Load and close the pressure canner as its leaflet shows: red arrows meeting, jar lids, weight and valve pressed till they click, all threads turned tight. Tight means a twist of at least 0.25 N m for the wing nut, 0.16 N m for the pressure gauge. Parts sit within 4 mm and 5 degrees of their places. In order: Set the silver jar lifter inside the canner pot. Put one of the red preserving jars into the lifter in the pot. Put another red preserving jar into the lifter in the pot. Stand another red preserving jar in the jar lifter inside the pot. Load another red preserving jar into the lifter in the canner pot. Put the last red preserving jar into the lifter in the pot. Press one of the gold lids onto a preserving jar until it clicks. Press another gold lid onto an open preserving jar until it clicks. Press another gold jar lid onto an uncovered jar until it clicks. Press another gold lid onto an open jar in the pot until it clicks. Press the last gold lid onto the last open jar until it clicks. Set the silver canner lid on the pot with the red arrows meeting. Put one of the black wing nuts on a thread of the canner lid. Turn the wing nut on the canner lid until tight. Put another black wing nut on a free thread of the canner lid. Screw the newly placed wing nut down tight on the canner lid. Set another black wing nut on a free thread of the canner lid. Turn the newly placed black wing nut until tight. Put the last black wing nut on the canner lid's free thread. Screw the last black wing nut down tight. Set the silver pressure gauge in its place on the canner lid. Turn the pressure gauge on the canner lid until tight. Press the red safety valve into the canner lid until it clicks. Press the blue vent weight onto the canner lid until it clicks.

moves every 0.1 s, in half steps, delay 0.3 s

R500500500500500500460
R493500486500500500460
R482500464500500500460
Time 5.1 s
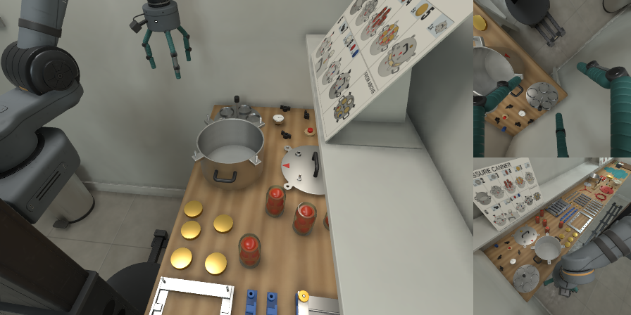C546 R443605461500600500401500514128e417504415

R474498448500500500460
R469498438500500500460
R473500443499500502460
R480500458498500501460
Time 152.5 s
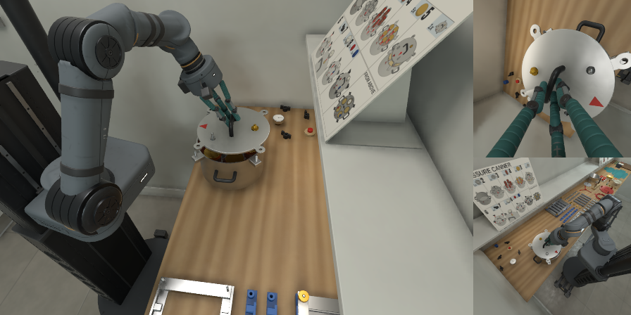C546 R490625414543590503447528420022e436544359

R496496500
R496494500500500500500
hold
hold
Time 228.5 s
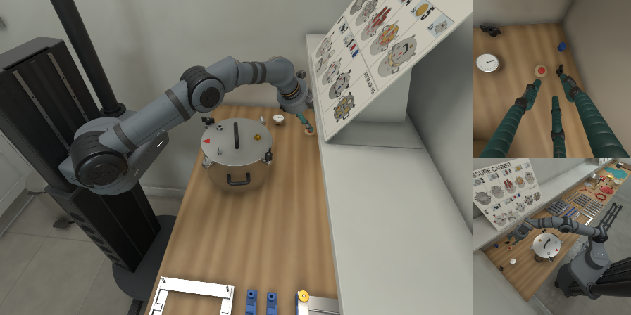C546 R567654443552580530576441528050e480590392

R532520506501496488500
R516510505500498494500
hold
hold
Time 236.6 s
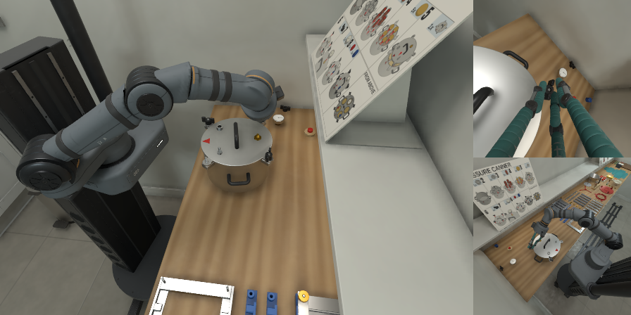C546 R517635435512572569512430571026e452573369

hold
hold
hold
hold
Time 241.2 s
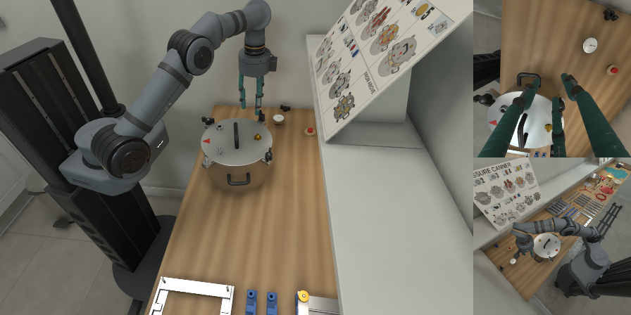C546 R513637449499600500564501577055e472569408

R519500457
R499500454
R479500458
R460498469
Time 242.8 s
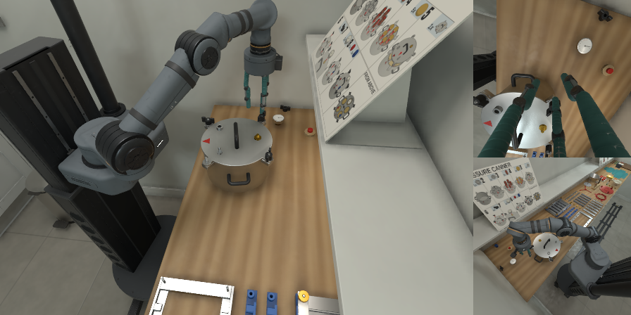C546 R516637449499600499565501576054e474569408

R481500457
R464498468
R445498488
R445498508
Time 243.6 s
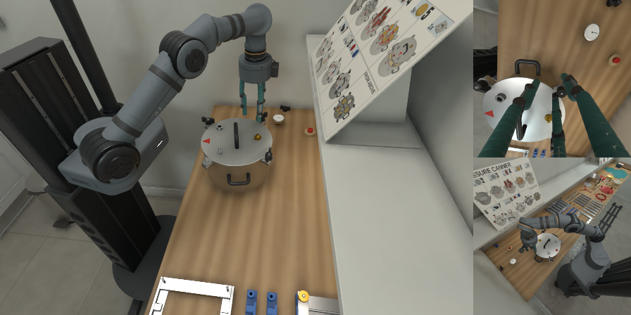C546 R510637440501600500564500577055e467566400

R532500534
R545500517
R549500493
R542500475
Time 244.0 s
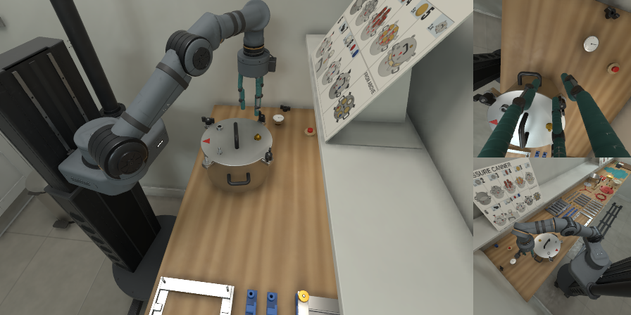C546 R512637448499600499565501576055e471569407

R525500460
R507500454
R485500457
R466498466
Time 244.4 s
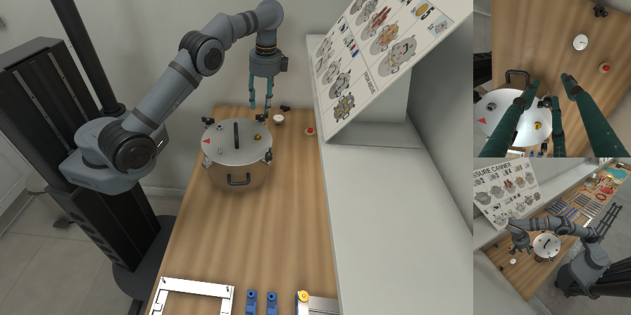C546 R519637446499600500565501576054e476570407

R447498482
R444498504e460498491
R458500525
R471502538
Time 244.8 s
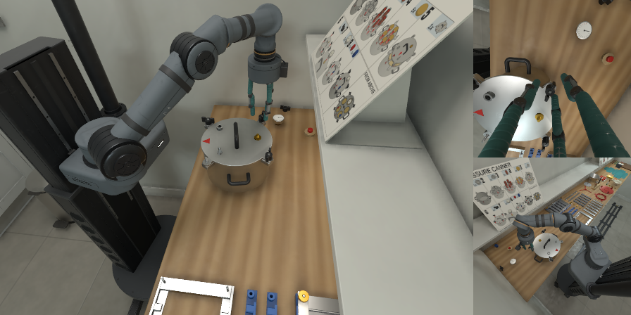C546 R516637437500600500564500577054e472567400

R491502547
R511500549
R530500536
R545500519
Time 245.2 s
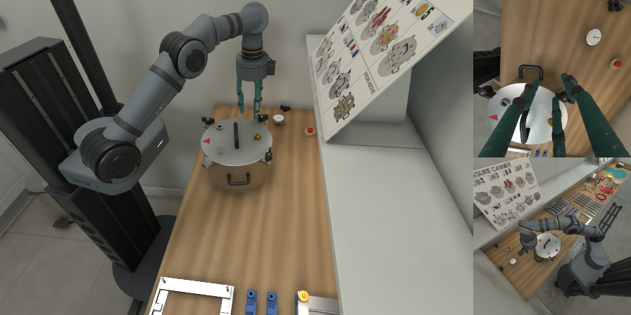C546 R509637444500600499565500576055e467568403

R548500497
R544500479
R529500462
R513498457
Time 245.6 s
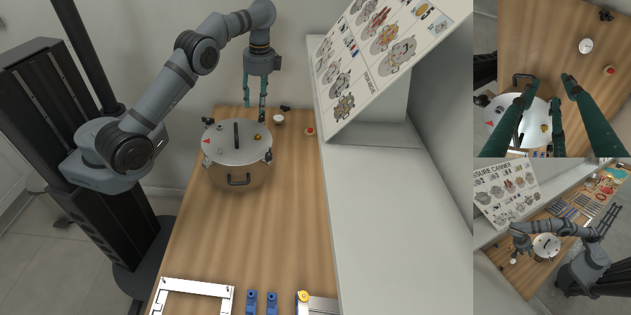C546 R516637449499600499565501576054e475570409

R504492472
R503484492
R502476502
R498472500
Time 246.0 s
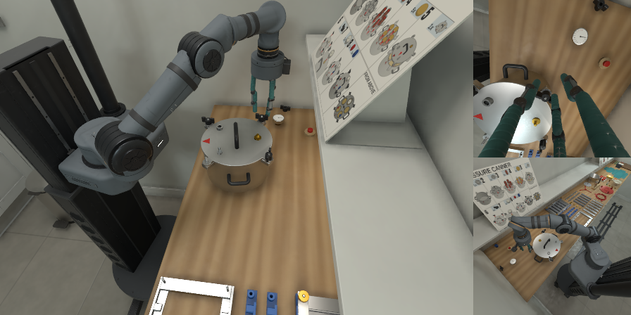C546 R520636441500600500564500576053e476569404

R491484485
R486498471
R486502469
R488502475
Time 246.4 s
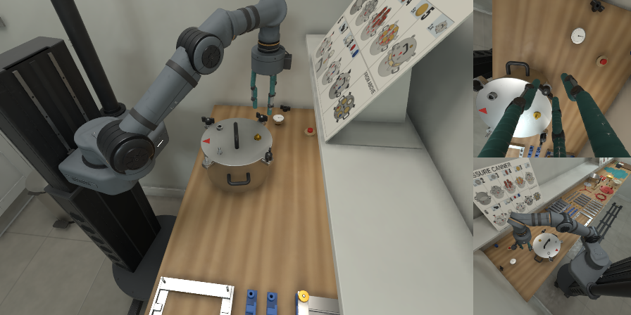C546 R520632440500600500564500576055e475566403

R493502487
hold
R500500500
hold
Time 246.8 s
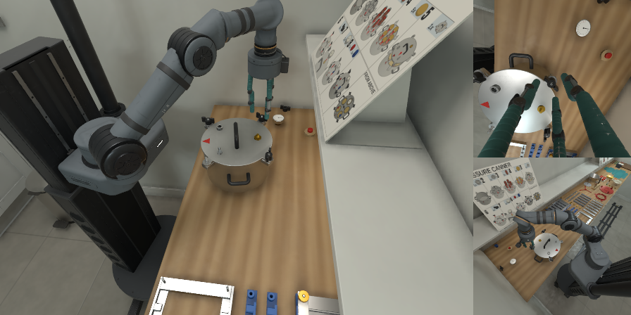C546 R517632435500600500564500576055e472564398

hold
R500522498500496500461
R498538498500494500500
R498528498
Re496512496
hold
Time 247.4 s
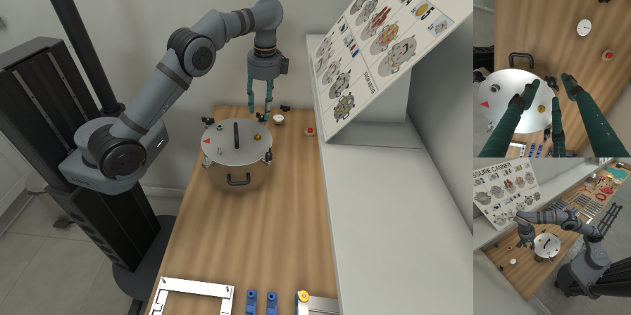C546 R517635435500600500563501578052e472566398

R500500500500506500500
R500500500500538500500
R500500500500572500500
R500500500500586500500
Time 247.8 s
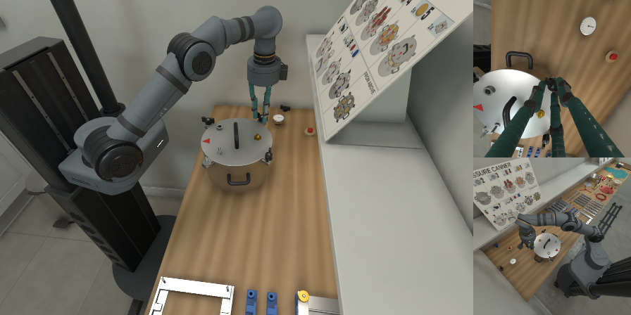C546 R517637434500600500562500578025e472567398

R500500500500588500490
R500500500500580500500
R500500500500568500500e504522504
R500500500500550500500
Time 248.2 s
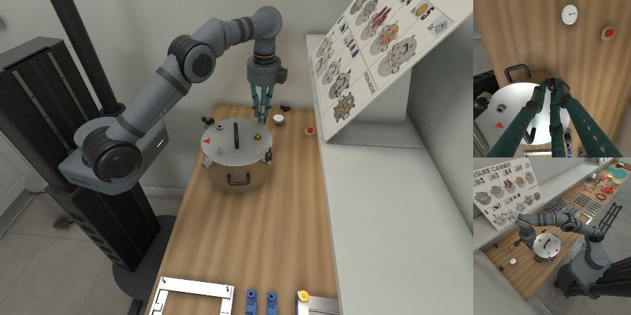C546 R517637435500600500594500535023e471569398

R502500500500534500500
R502500500500518500500
hold
hold
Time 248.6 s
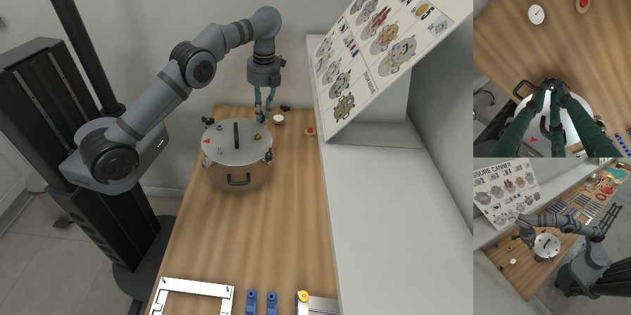C546 R517637435500600500600500494023e471572398

R502498498500502500513
R502496498
hold
R502498502500502500500
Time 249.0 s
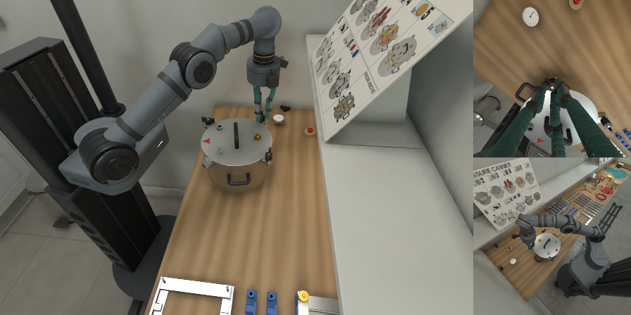C546 R517637435500600500599500487023e472572398

hold
hold
hold
hold
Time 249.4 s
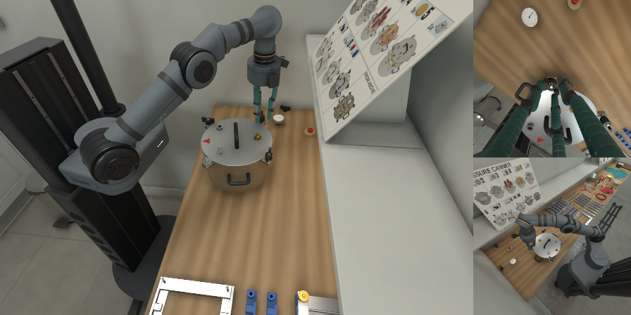C546 R517637435500600500599500486036e472572398

R500476500500500500508
R502456502500496500500
R519456519502476498500
R537472541506454494500
R554500562509434491500
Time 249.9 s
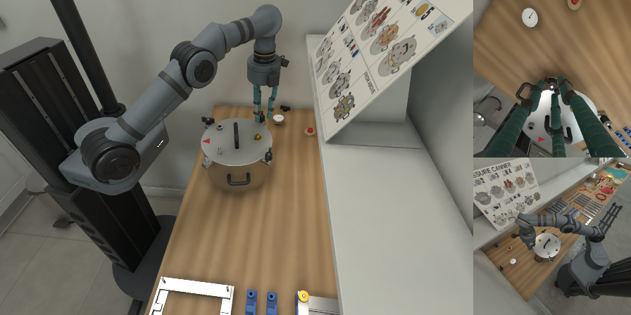C546 R517635435500600500599500486036e472571398

R561524574509420489500
R557544580509414485500
R551556582507412482500e527546542
R543560577505412478500e521552540
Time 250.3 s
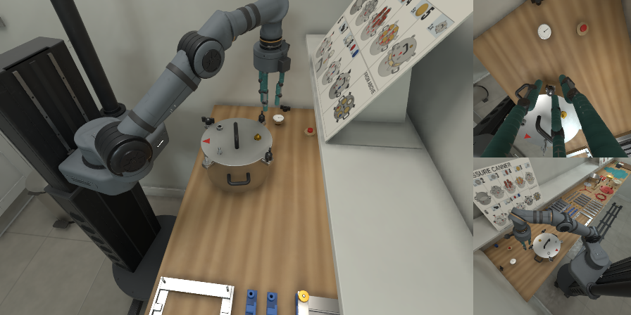C546 R524629443503600505598496518044e478568403

R541558575505414478500
R539554573504414476500
R541550573502412474500
R541546569502414474500
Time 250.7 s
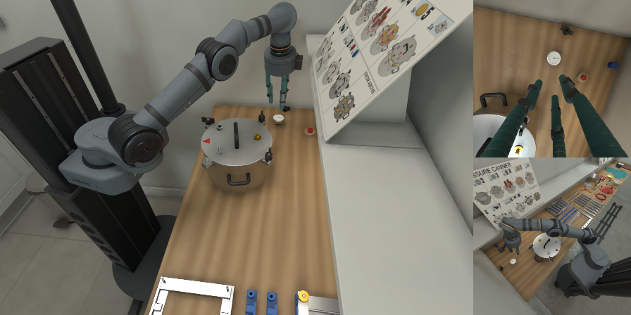C546 R537642462509599513558484579044e486579416

R542544565500414476500
R538540559500420476500
R534538556500428476500
R527534546499440478500
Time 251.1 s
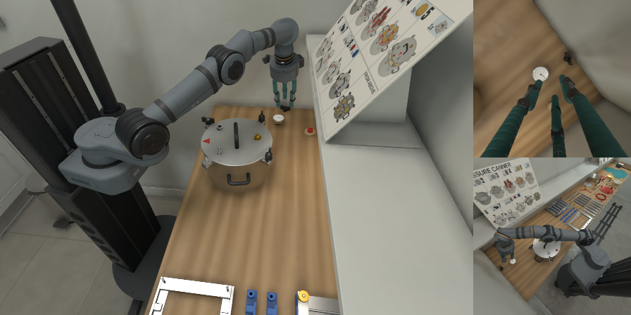C546 R545652477514597521494479598044e491587425

R520528535499452482500e509530521
R514522525499466486500e505528514
R509516517499478490500
R505508510500488494500
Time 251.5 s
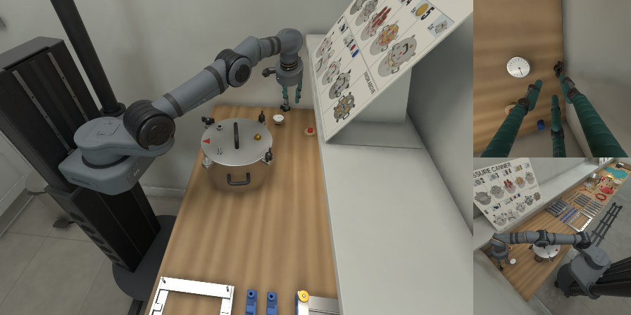C546 R552660489516595527443486581044e494593432

hold
hold
hold
hold
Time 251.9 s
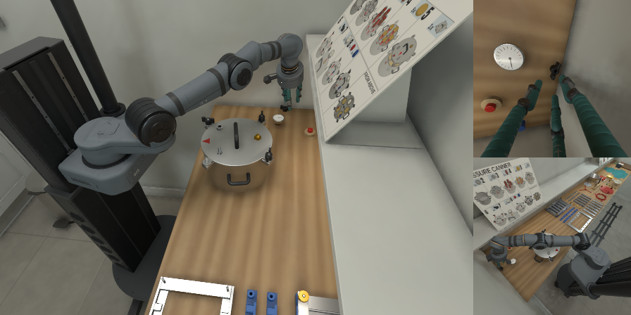C546 R553663492518594529431491572044e495596433

hold
R502508502
R506518502
R506524504
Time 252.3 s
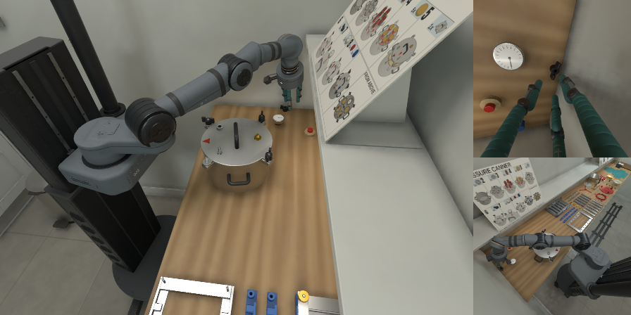C546 R554663492518594529431491572044e495596433

R504524502
R502518502
R502512500
hold
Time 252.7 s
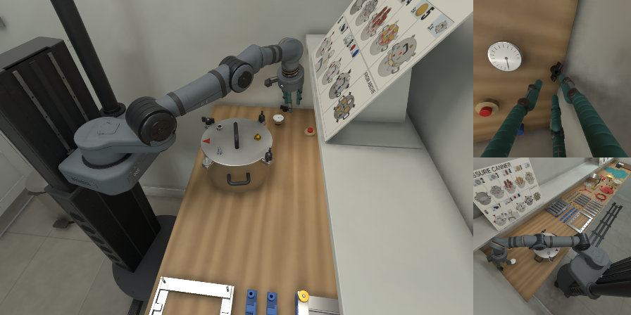C546 R554668492518594529431491572044e495599434

hold
hold
R500502500
R500508500
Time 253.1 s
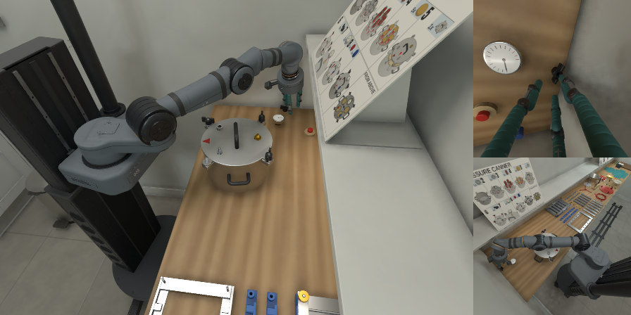C546 R555670492518594529431491572044e495600434

R500512500
R500510500
R500508500
R500500500
hold
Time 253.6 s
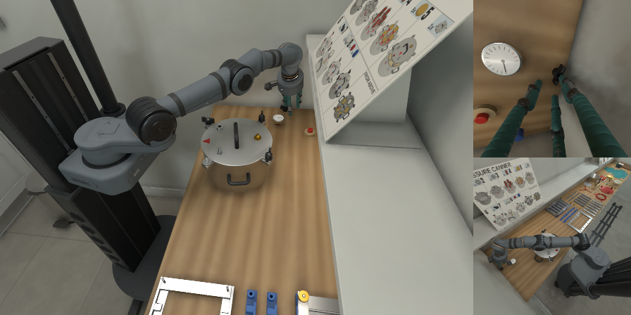C546 R555671492518594529431491572044e495601434

hold
hold
hold
hold
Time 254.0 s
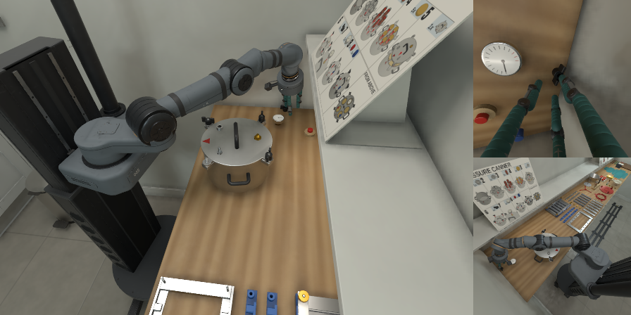C546 R555671492518594529431490572044e495601434

R500504498500500502500
R500506494
R501506486
R502506476
R502506470
R502506474
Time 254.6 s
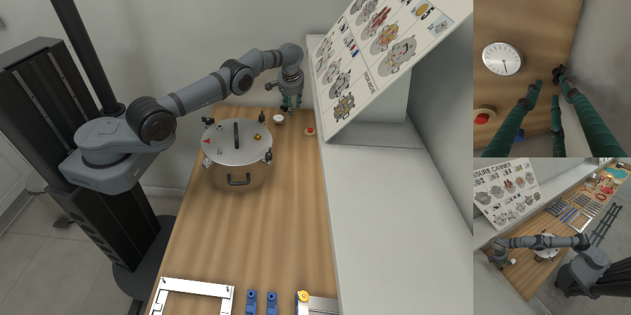C546 R555671492517594530431490572044e496600433

R501506484
hold
R500498498
R500490496
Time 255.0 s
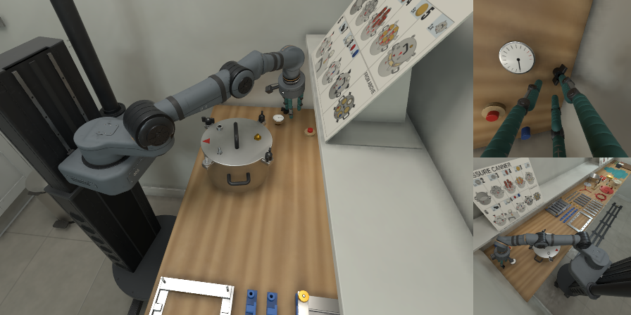C546 R555671487517594530431490572044e496600429

R500480498
R498474498
R498470498
R496472496
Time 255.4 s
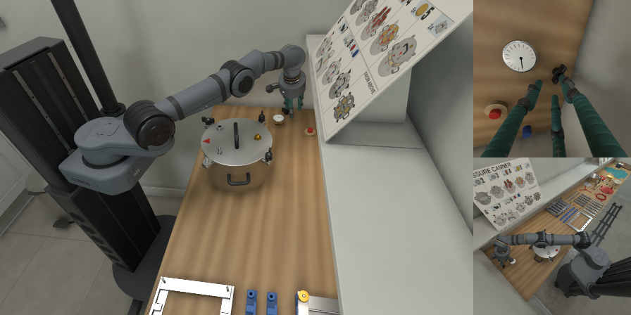C546 R555670486517594529431490572044e496599429

R498484496
hold
R500500500
hold
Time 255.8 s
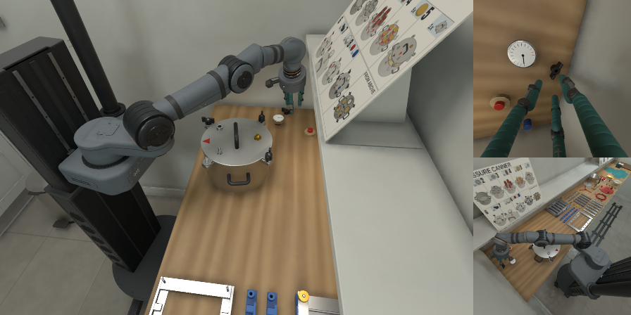C546 R555663486517594529431490572044e495595428

hold
hold
R496496500494484496520
R492490499487466491500
R488484501481450489500
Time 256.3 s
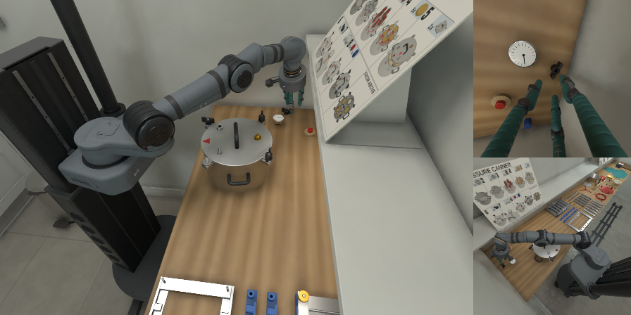C546 R555663486517594529431490572044e495594428

R486482503477436486500
R486480501475426484500
R488480499473420484500
R490480499473418484500
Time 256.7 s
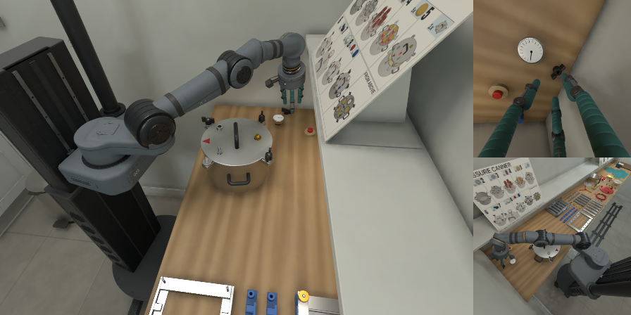C546 R553661485516596525416500554058e495591431

R492486499477416486500e493490522
R494492498479412489500
R498498498483412487500
R500502506483412487500
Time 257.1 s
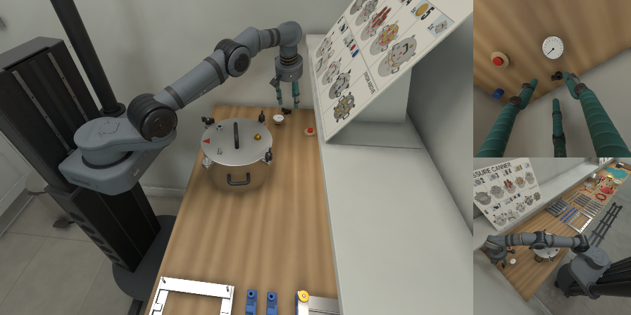C546 R550656486516598514402518488064e493586438

R501508510483412485500
R503514516485418487500
R503516514487428487500
R503518516489440487500
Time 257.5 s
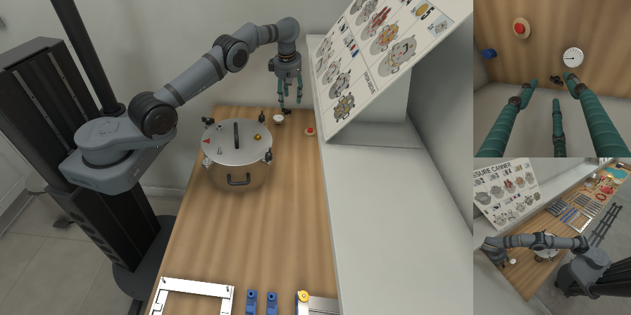C546 R550656486517598512435520427064e492584441

R501520516491450491500
R499518516492464493500
R501516514494478494500
R499508508498488496500
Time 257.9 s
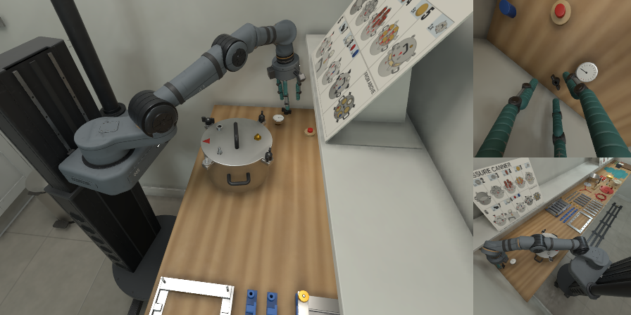C546 R550660490520597511482515403064e491586444

hold
hold
hold
hold
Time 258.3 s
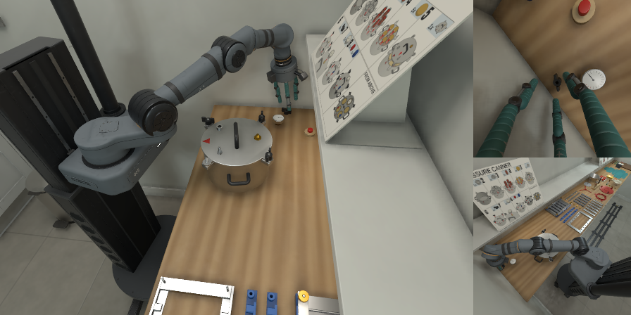C546 R550663492521597511498512401064e490587445

R502514500e502516498
R502528502
R504534504
R504532504
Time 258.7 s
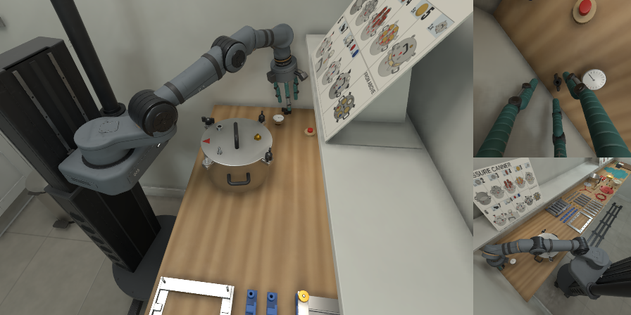C546 R550663492521597512498512401064e490587445

R502526502
R504516500
R502510500
hold
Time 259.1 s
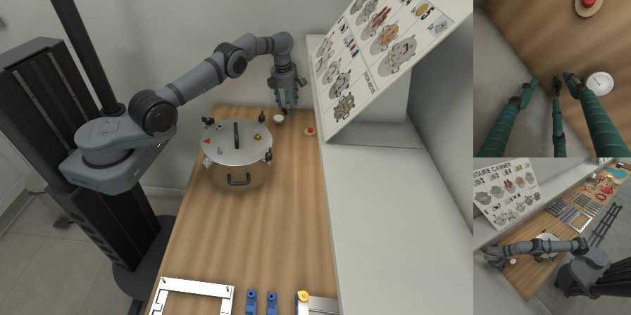C546 R551670493521597511498512401064e491592445

hold
hold
R500502500500500500468
R502504500
hold
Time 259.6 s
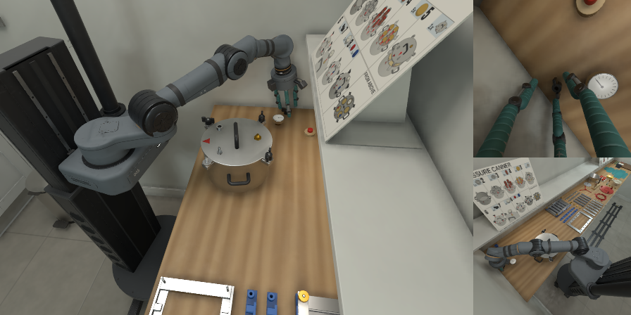C546 R551672493521597511498512401064e491594446

hold
hold
hold
hold
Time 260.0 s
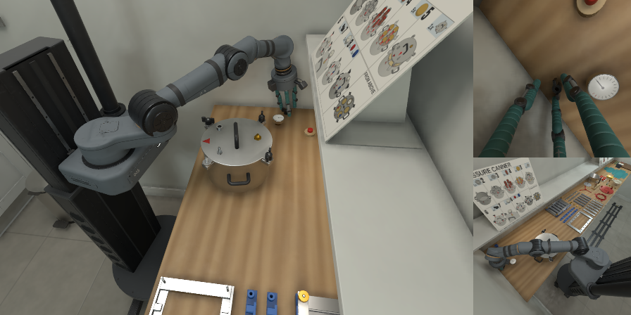C546 R551672493521597511498512401048e492594446

R500502500500502500488
hold
hold
hold
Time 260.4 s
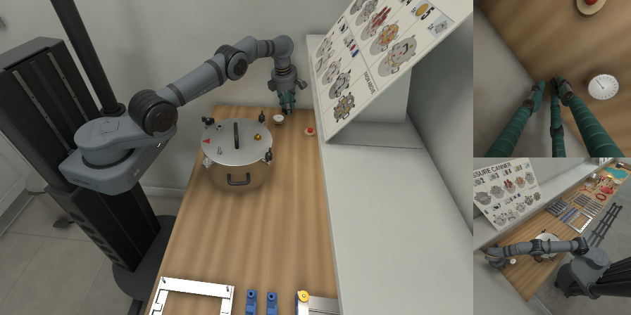C546 R551672493521597511498512401032e492594446

hold
R500474500500500500492
R496446498
R481424485500502500500
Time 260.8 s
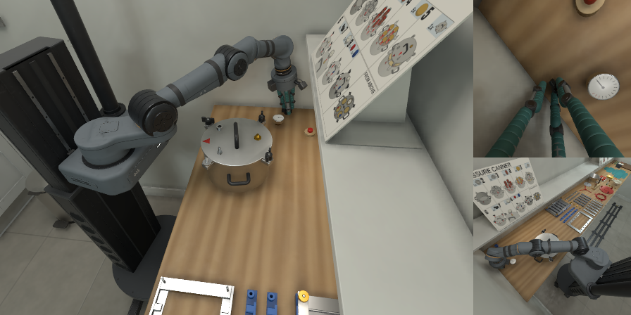C546 R551672493521597511497512401026e492594446

R466410470498506502500
R457400453498506504500
R452398443496504504500e468418446
R452402433496500504500
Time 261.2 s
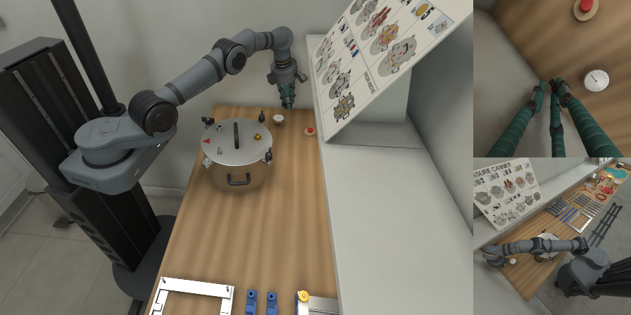C546 R550662492522597511497512401026e490587444

R455406423500494504500
R458414415500492504500
R456424407500494504500
R448438402500500502500
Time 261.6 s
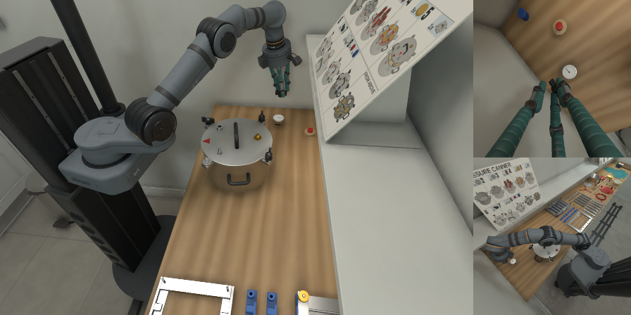C546 R540640480522597510494511401026e482568431

R441452398500504502500
R433466393498506502500
R429480393498508504500
R425490395498510504500
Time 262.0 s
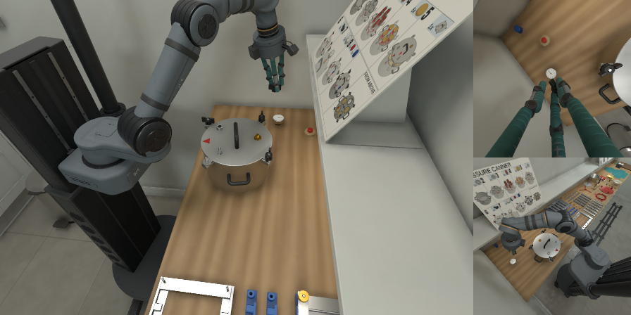C546 R530623460522597512498513401026e472552411

R421496396498508504500
R419502400498508502500
R416510402500508502500
R416516402500508504500
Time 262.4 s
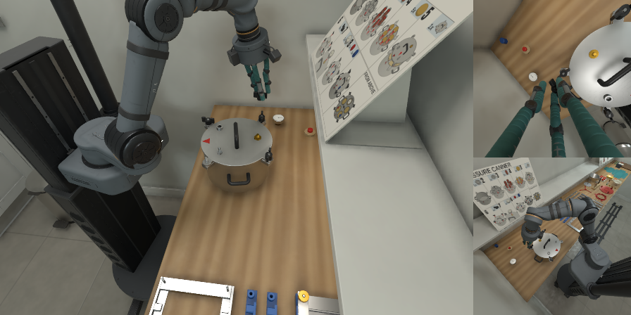C546 R513618434522597510491513401026e451539385

R418520404498508504500
R422524411498508504500
R427524421498508504500
R438522434498508502500
